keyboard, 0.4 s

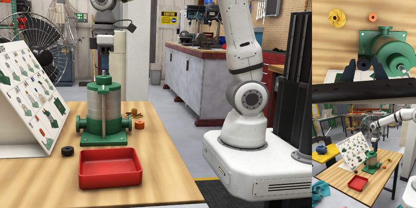R -160 142 927, 0 100 1, 26 1 -96, 38. Camera 319, 1 25 97, 100 -3 0

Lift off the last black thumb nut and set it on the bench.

> w1 x38
